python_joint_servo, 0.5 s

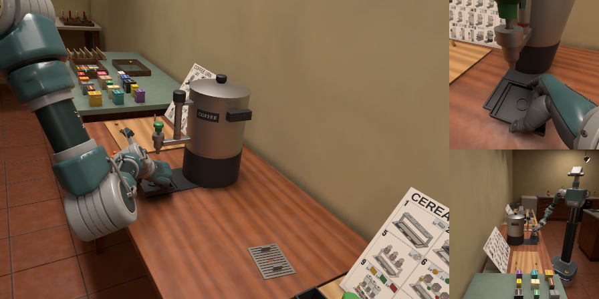R joints -15 31 -13 101 -9 -42 96, 460 -260 44, 40 35 -85, 65 -76 -1, 66, tips 16 -7 124, 15 104 124, 6 45 63, -10 42 56, -22 42 51. Torso joints 811. Base. Camera -438 -591 656, 89 11 -45, 18 -98 12
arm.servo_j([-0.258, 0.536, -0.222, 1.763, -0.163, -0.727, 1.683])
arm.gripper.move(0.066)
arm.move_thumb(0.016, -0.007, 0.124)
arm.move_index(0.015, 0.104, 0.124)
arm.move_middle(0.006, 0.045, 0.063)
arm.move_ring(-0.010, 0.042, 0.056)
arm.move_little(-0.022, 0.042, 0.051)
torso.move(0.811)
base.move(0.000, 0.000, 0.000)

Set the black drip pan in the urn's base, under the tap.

arm.servo_j([-0.255, 0.532, -0.224, 1.764, -0.167, -0.729, 1.684])
arm.gripper.move(0.051)
arm.move_thumb(0.017, 0.018, 0.126)
arm.move_index(0.015, 0.085, 0.129)
arm.move_ring(-0.011, 0.042, 0.056)
